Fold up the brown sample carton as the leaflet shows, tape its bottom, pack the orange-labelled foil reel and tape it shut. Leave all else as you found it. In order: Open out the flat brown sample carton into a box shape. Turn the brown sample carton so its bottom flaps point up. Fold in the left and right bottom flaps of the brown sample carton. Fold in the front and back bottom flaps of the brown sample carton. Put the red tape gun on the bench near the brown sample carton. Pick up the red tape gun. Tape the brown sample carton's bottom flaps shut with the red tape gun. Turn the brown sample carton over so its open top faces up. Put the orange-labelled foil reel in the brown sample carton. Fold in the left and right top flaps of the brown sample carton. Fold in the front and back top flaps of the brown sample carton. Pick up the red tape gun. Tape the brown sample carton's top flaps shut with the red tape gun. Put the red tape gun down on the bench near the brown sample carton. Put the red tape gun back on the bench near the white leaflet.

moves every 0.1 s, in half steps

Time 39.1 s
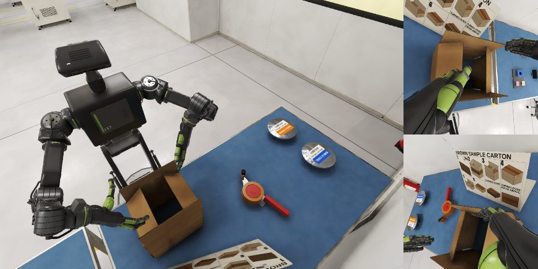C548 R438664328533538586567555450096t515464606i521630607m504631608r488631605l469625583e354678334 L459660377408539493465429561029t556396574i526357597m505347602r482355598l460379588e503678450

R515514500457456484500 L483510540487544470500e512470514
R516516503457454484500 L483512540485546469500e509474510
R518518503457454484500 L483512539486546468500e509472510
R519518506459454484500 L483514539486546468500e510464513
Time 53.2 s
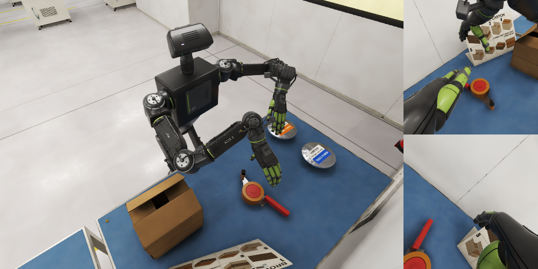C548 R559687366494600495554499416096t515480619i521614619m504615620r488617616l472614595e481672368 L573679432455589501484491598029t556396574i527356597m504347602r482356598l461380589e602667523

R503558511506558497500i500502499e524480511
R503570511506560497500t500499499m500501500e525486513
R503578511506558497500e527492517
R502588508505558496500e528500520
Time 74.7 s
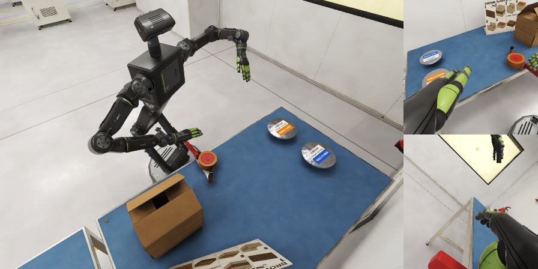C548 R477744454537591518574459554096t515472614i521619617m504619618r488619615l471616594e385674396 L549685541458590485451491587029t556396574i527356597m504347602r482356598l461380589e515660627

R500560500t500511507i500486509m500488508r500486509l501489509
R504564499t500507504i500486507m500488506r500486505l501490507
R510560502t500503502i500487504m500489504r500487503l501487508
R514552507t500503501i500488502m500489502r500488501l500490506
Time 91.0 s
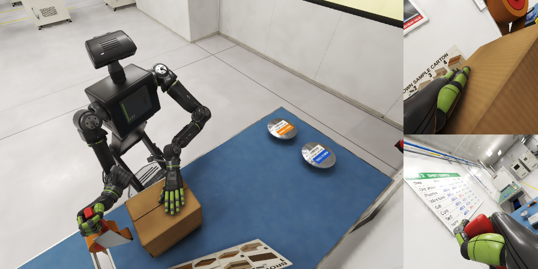C548 R417661295537501407410475464000t552569590i519533575m506531576r492527575l482527575e387728381 L462726353503592460494540591030t554395574i527355595m504344599r482354596l460378586e494699462

Lm501502503l500499497
Li499504504m501502502l500499497
Lt502502502m501501501r501502502l500499497
Lt503502502m501502502r501502503l500499497
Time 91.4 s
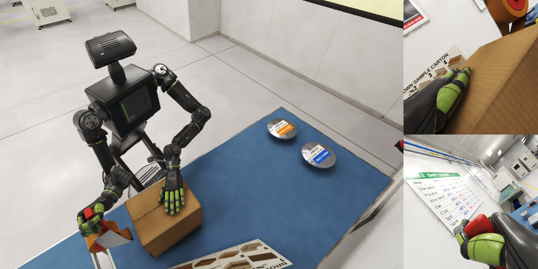C548 R417662295537501407410475464000t551569590i519533575m506531576r492527575l482527576e387728381 L462726353503592460494540591031t554396574i527356596m504345600r482354596l460378586e494699462

R501494506 Li500504504m501504504l500499496
hold
R502496504 Li499504505m500504504l499499496
Li499504505r501503503l500500501
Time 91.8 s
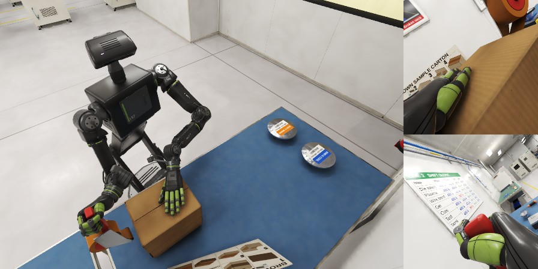C548 R417661296537501407410475464000t551569590i519533575m506531576r492527575l482527576e387728382 L462726353503592460494540591031t555396575i527356596m504346600r482354596l460376582e494699462

Lt502501501l500499500
Lm500504505r500502502l500500502
R507496511500502500500e497500497 Lt503501500i499504505r500503503l500501502
R519500527499506502500e500498497
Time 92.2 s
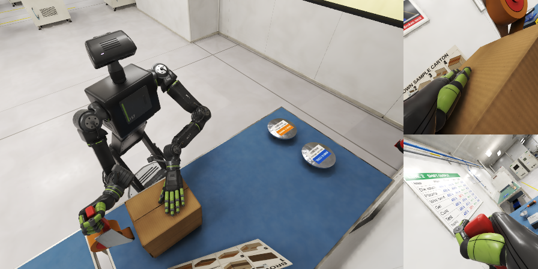C548 R417661296537501407410475464000t551569590i519533575m506531576r492527575l482527576e387728381 L462726353503592460494540591030t555396575i527356596m504346600r482355597l460376584e494699462

R529500534499508502500e501496493 Lt504502500m501505506
R531498528e498492483 Li500503504r501503504
R529496522e503492484
R527498520503500500500e514496496 Lt503501501
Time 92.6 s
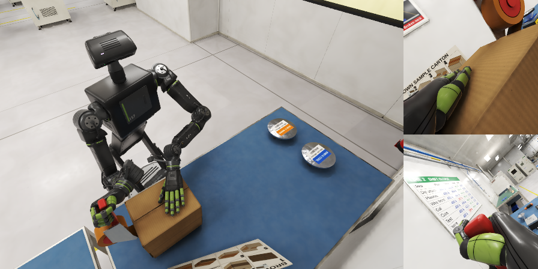C548 R424662302533500406409473468000t552568591i519533575m506532576r492527576l482528576e386727379 L462726353503591460494541591030t556396574i527356597m504346601r482355597l460377585e494699462

R526496519e522496502 Lt502501501i499504504m500505506
R521496515 L502514507507500501500t502501501
R515494510 Lt503502501
R508486506 Li500503503m501504504
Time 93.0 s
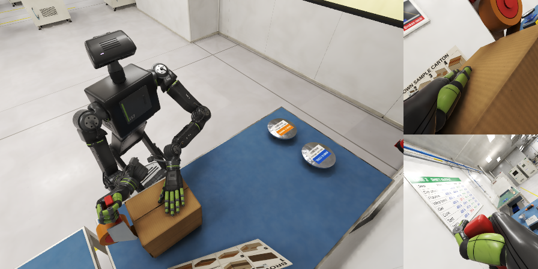C548 R427661304533500406410472468000t552568591i519534575m506532576r492528576l481529577e388726379 L462726353503591459494541591030t556396574i527357597m504346602r482355597l460377585e494699462

R505472507 Li500504503
R502460507 Lt502501501
R501456506 Li499504503m500505505
R502454504 Lt501501501i499505505r501503503
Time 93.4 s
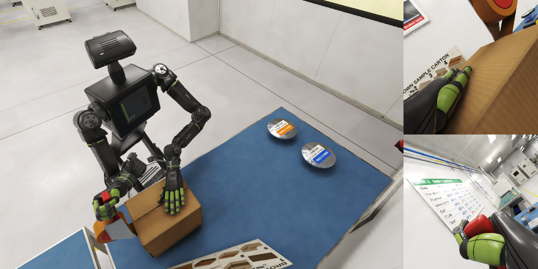C548 R428654304534500406410471468000t552568591i519534575m506532576r492528576l481529577e392724377 L462726353503591459494541591030t557396574i527357597m504346601r482355597l460377585e494699462

R503456505 Lt502502501i499504504m500506506
R503458505 Lt501501501
R502462504 Lr500503503
R497466503e527478483
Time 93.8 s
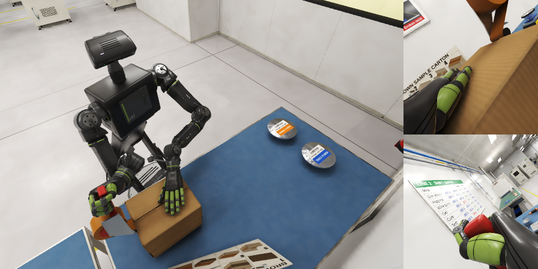C548 R428646305534500406410472468000t552568591i519534575m506532576r492528576l482528577e398720374 L462726353503591459494541591029t557396574i527358597m504347602r482355597l460377585e494699462

R494476501 L501514506
Lt500501501m501506506
Li500503504
Lm501506507
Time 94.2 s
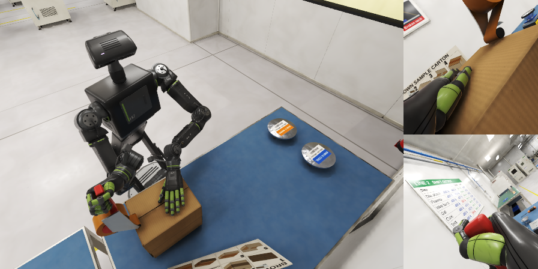C548 R427644304534500406409474467000t552568590i519533575m506532576r492527575l482527576e400718372 L462726353503591459494541591029t556397574i527357597m504347602r482355597l460377585e494699462

Lt500500501m501507507r501502503
Li500503505m501506507
Li500503504
R500500503 Li500502503r501502502
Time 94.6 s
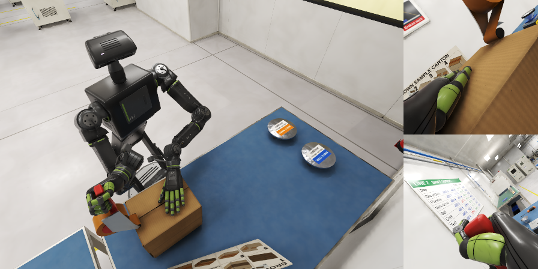C548 R427644304534500406409475468000t552568590i519533575m506532576r492527575l482527576e400718372 L462726353503591459494541591029t556396574i526357598m504347602r482355598l460377585e494699462

R500504503 Li500504504m501506506r501501501
R500504503
R502502504 Li500505505r501502502
R503500505 Li500503503
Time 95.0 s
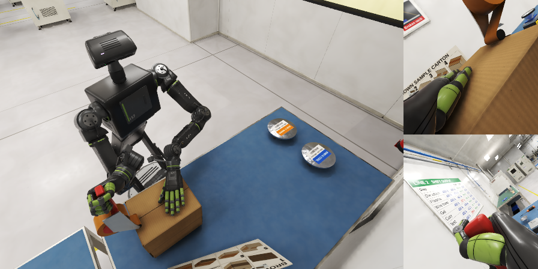C548 R427645304534501406409475467000t552568590i519533575m506532576r492527575l482527576e400718373 L462726353503591459494541591030t556397575i527357597m504346602r482355597l460377585e494699462

R508500506 Lt499500499i500502503
R512498510
R518498515 Li500502502m501506507
R527498520500500500500 L501512506t501500500i500505505
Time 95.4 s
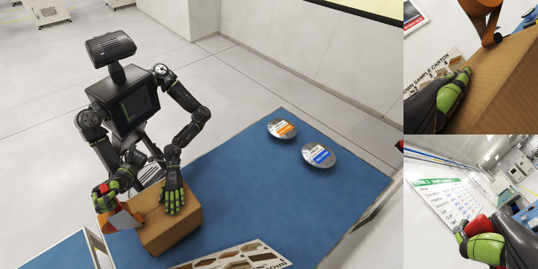C548 R430646306534501406409475467000t552568590i519533575m506532576r492527575l482527575e401718374 L462726353503591459494541591030t555396574i526356597m504346601r482355597l460377585e494699462

R535500524 Lt500499500i500507506r501503503
R541500526 Li501502502
R544500529 Li501502501
R545500530 Lt501500500i501501500r501502503
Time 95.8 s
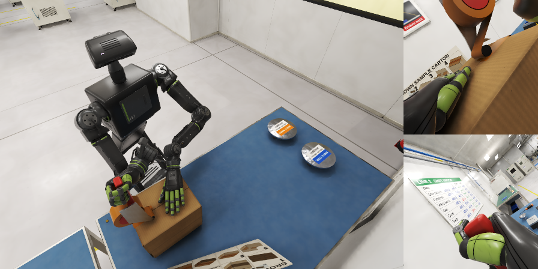C548 R440646312533501406409475467000t553568590i519533575m506532576r492527575l482527575e407717377 L462725353503591459494541591029t555396574i527358598m504347602r483356598l460377585e494699462

R542500527 Li501501500
R524500518 Li501501499r501502502
Li501502499r500502502
Li500501498m501505505
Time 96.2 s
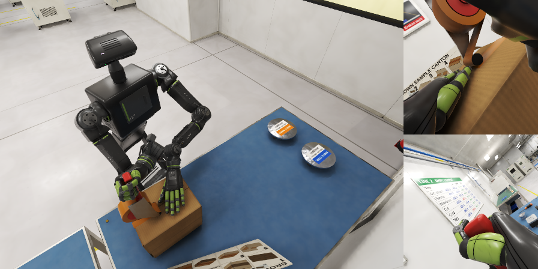C548 R445646315533501406409475467000t553568590i519533575m506532576r492527575l482527575e411716380 L462726353503591459494541591030t556396574i527357597m504346602r483355597l460377585e494699462

Lt499500500i500503501
R499496502 Li500501499
R500478503e496486476 Li500500499m501507507
R500458503e500470456 Li500501500
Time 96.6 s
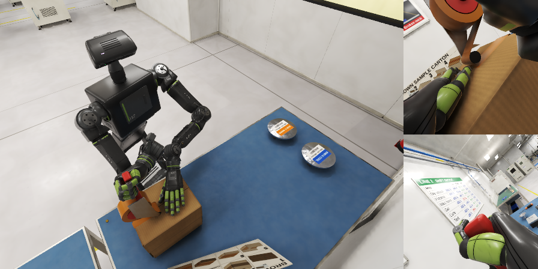C548 R445643315533501406409475467000t553568590i519533575m506532576r492527575l482527575e411715378 L462726353503591459494541591030t555396574i527357594m504346601r483355597l460377585e494699462

R497436503e506452443 Li500501501
R499424504e511436437 Li500501502m501507508
R507410501503498503500e522424443
R521410494508492506500e538422464 Li500501502m501508508r500504504
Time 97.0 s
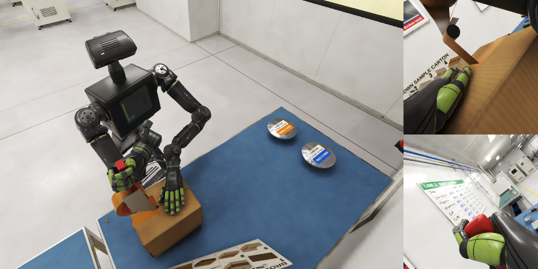C548 R446627315534502406409474466000t553568590i519533575m506532576r492527575l482527575e414702365 L462726353503591459494541591030t555396574i527357595m504346601r482354597l460377585e494699462

R553442487514478514500e539442488 Li500501503
R584482481519466521500e523458491 Lm501508509
R596510481521464525500e509468486 Lr500504504
R597524484522462526500e503470484 Li500502503m501508509r500504505
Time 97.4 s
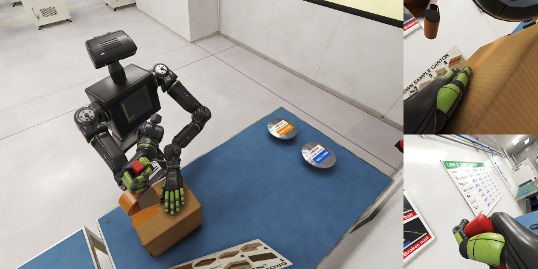C548 R462624311551517416422468446000t553568590i519533575m506532576r492527575l482527575e420691362 L462726353503591459494541591030t555396574i527356596m504346601r482355597l460377585e494699462

R595532493524462525500e499476486
R594536500522462524500e496474483 L501510506m501507508r500504505
R594540509521460525500e497470482 L500502503m501507508
R592542514521460525500e502474488 L503494500m501507507
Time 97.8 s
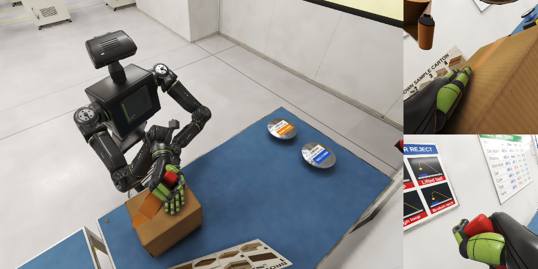C548 R487634311568542440451466420000t553568590i519533575m506532576r492527575l482527575e419685358 L462725353503591460494540591029t555396574i527357598m504347603r482356599l460377585e494699462

R589542525521460525500e511476499 L501486498m501509509
R588544535521458525500e510474498 L501480498i499500500m501509508r500502502
R585544545522456524500e505470494 L503476497i500499499m501506505r500499499
R578544550522456524500e507468495 L501474498m501501500r500497497
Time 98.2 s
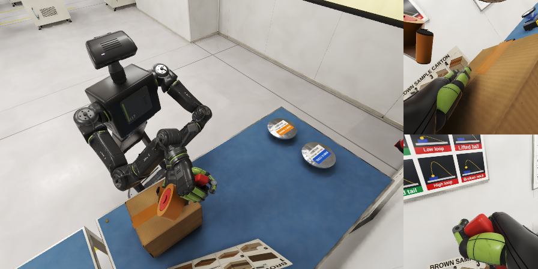C548 R506646320574561471483474405000t553568590i519533575m506532576r492527575l482527576e421679358 L462721351503592462494538592025t555396574i527358598m505356611r482358601l460377585e495696460

R572542557520456522500e510472501 L499470507503500500500i500499499m500497497r500497496
R570544566520454522500e515472504 L493472520504500501500i500499499m499493493
R562540575522452521500e519478511 L489476538507500501500m499494494
R556536583522450521500 L484478554510502501500m499495495
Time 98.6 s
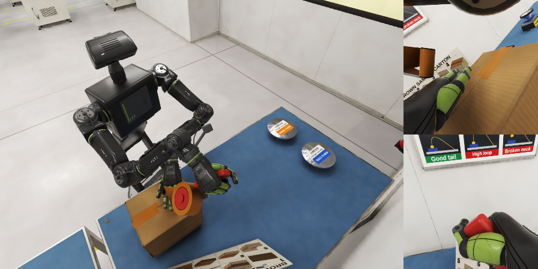C548 R521656335568573506520489403000t553568590i519533575m506532576r492527575l482528576e423675358 L461716357502594466494534594029t555396574i527356597m504349604r482356598l460377585e497693460

R548532589521448518500 L480480561511502499500e521482515
R540526593523446516500 L479480563513502500500
R529518600525444513500 L479482563513502500500
R519508602525444511500 L483486558513502500500
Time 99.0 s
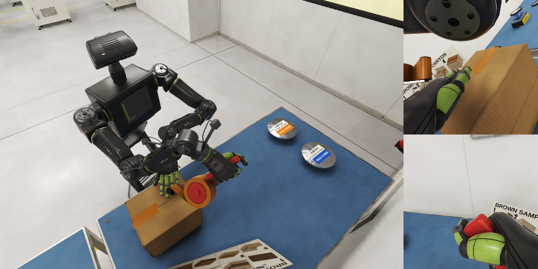C548 R528662357551574544558509419000t554568590i519534575m506532576r492527575l482528576e429673364 L456712370502597474495526596030t555396574i527356597m504347602r482356597l460377585e501690463

R508498603525442508500 L484488557514502502500
R497484604527442505500 L485490555514502502500
R485470597530442499500 L486496548513502500500
R474456590531442494500e513476513 L488504539511502499500
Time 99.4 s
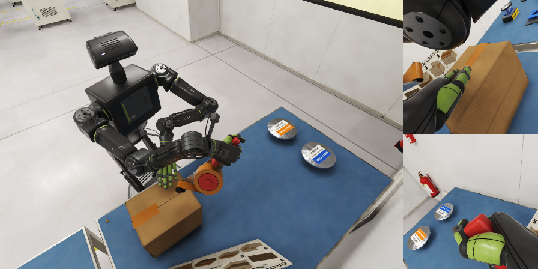C548 R527659377528563573584521450000t554568590i519534575m506532576r492527576l482528576e434671369 L454711380501598482496518598030t555396574i527356597m504347602r482356597l460377585e504688466

R464444574532444490500e506472505 L492512525
R456432559534446484500e506468499 L495518512504500501500
R448424540537448481500e503466497 L496522505502500501500
R441418524538452477500e506470499 L499524502
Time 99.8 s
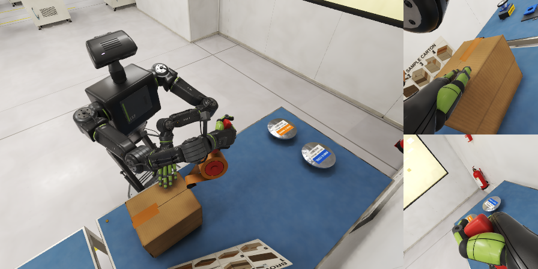C548 R516642391496535594599515499000t554568590i519534575m506532576r492527575l482528576e435667369 L453716384500599486496514599030t555396574i527356597m504347602r482356597l460377585e504689468

R436420504540456471500e499476494 L499524502
R435422490543460468500e498478493 L497520500e499504504
R435440472544464466500e496486492 L497520500e499510504
R438470461541468467500e495500491 L499524502
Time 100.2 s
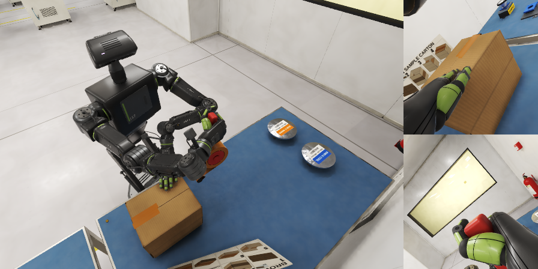C548 R503628389476510596596489525000t554568590i519534575m506532576r492527575l482527575e434665368 L453720384501599485496515599031t555396574i527356596m503344599r482355596l460377585e503691469

R460524469526480478500e491522489 L497518503m501503504r500501502
R483574486513490490500e485546490 Lr500501502
R494596495e484552492 L499510502m502505506
R496598499 Lm502506508r501503503
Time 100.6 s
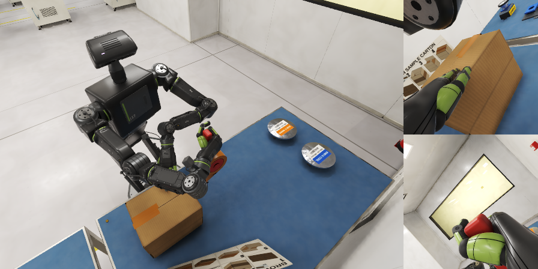C548 R498643384467499594591475532000t554568590i519533575m506532575r492527575l482527575e431675366 L453721383501598482496518598033t555396574i527354594m504343597r482353595l460377585e503693470

R492590501 Li501503503m502507508
R490584499e484534492 Lr500503504
R490570497 Li500504504m502506507r500503504
R493556496 Lm502508509r500504505
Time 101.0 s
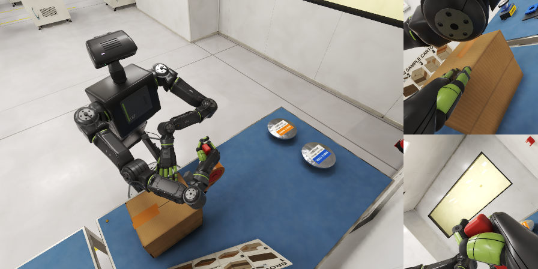C548 R496660383467499594592475532000t554568590i519533575m506532575r492527575l482527575e426685366 L453721383501598482496518598032t555396574i527356595m504343598r482354596l460377585e503693470

R494530501 Lr500503504
Li500504504m502509510r500503504
Li500504505m502509510r500503503
R497496500496500499500 Li500503504m502510511r500504504
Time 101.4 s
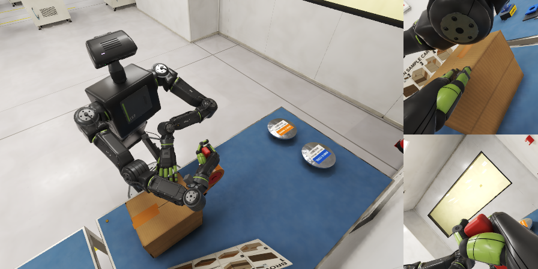C548 R496663383467499594591475532000t554568590i519533575m506532575r492527575l482527575e426686366 L453721383501598482496518598031t555396574i527357596m504345599r483355597l460377585e503693470

Lm502510511r500503503
Li499503504m502510511r500503503
R497496503497500497500 Lm502511511
hold
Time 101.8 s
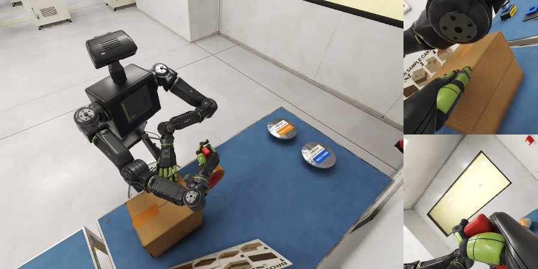C548 R496663383467501594591475532000t554568590i519533575m506532575r492527575l482527575e426686366 L453721383501598481496519598030t555396574i527357598m504345601r483356598l460377585e503693470

R486494498498502499500 Li499502502
R465494489501506496500e461532481 Li499503503m502511511r499502502
R454494483503508497500e451538475 Li499502502
R459496484e463524482
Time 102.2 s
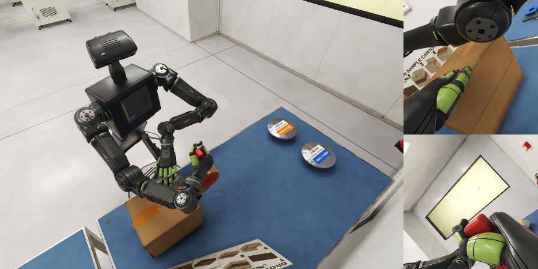C548 R490663381471500596592474528000t554568590i519533575m506532575r492527575l482527575e419692362 L453720383501598481496519598030t555396574i527357598m504346601r482356598l460377585e503693470

R466496485e473512488
R472496484e481504489 Li500502501m502511512
R473498483 Li500501501m502512512
R472498484
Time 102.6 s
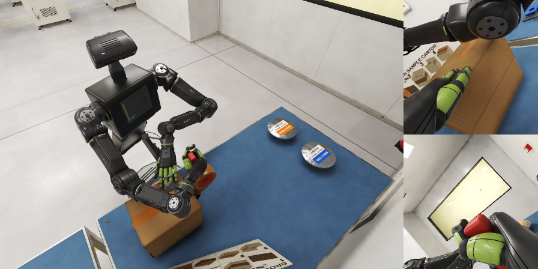C548 R485663378470499595592472528000t554567591i519534575m506532576r492528575l481528576e415694360 L453721383501598481496519598030t555396574i527357597m505346601r482356598l460377585e503693470

R475498487 Li499502502
R482498490 Li499501502
R490490494 Li499501501r499501502
R494480498 Lm500513512
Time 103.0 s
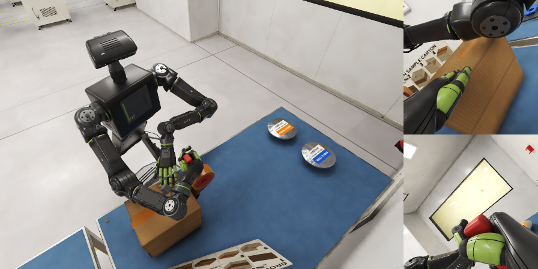C548 R481662375470499595591470528000t554567591i519534575m505533576r492528576l481528576e413695359 L453721383501598481497519598030t555396574i527357598m505346601r483356598l460377585e503693470

R497468500 Li499500500m500513513
R497460500 Li499501501r499501501
R497456500 Lr499500500
R497456500
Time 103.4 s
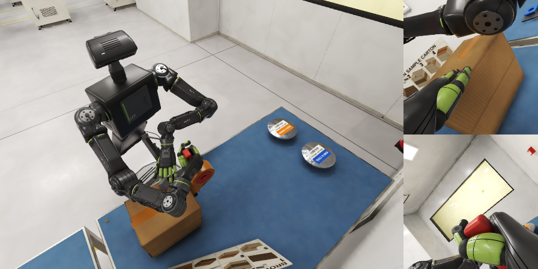C548 R481655376470499595591470528000t554567591i519534575m505533576r492528576l481528576e414693358 L453721383501598481497519598030t555396574i527357597m505346601r482355598l460377585e503693470

R500458500 Li499501501m499514513
R503460503 Lm499514514
R505466504 Lr500501501
R506470505 Lm499514514
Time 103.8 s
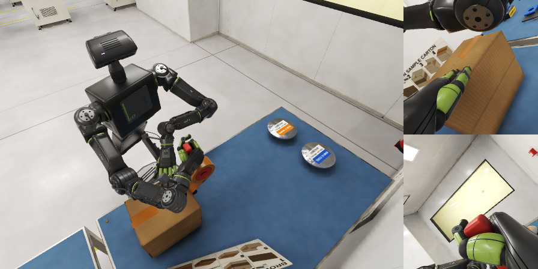C548 R482646376470499595591471529000t554567591i519534575m505532576r492528576l482528576e416689358 L453721383501598481497519598030t555396574i526357597m505346601r482355598l460377585e503693470

R505478507 Lm499515514r500501500
R502490504
Lr500501500
Lr500502501
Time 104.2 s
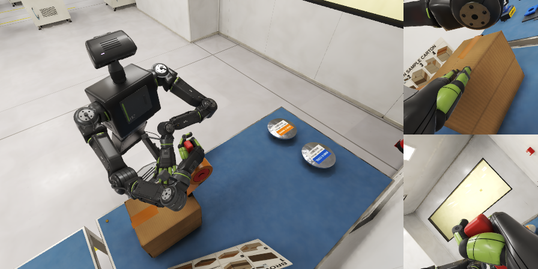C548 R483645376470499596592473528000t554568590i519533575m506532575r492527574l482527575e416687357 L452720383501598481497519598030t555396574i526357597m504346601r482356597l460377585e503693470

Lr501500500
R500498503 Lm499515514r501501501
R500502503 Li500500501r501500501
R497502503 Li500499500r500499500
hold
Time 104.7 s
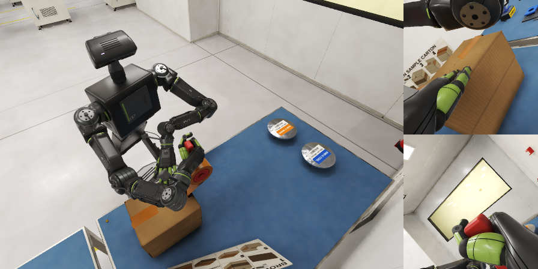C548 R483645377471500596592474528000t554568590i519533575m506532575r492527574l482527575e416687357 L453720383501598481497519598030t555396574i526356597m504346601r483355598l460377585e503693470

R496500499 Li500499499
R494500498 Li500500499
R488500495 Lm499516515
R484500492 Li501499499
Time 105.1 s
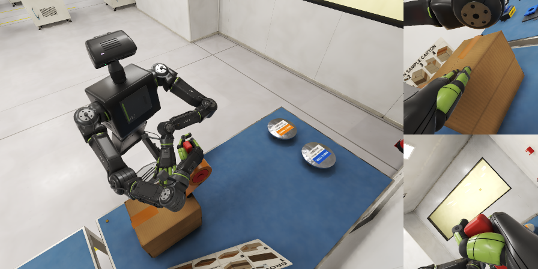C548 R481645376470500596592474529000t554568590i519533575m506532575r492527574l482527575e415687357 L453720383501598481497519598030t555396574i526356597m504346601r482355597l460377585e503693470

R477498486 Li501500500
R469498482 Li500501501
R458498475
R449498470
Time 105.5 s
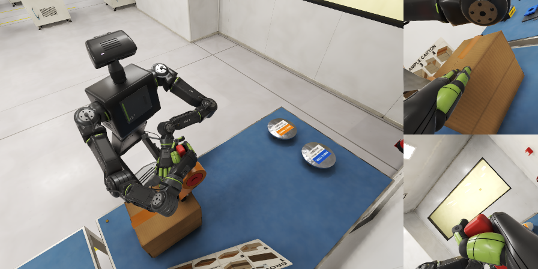C548 R475645372471500596592474528000t554568590i519533575m506532575r492527574l482527575e411689355 L453720383501598481497519598030t555396574i527357597m504346601r482355597l460377585e503693470

R444498467
R443498465 Lm499517516
R442498467
R442498467
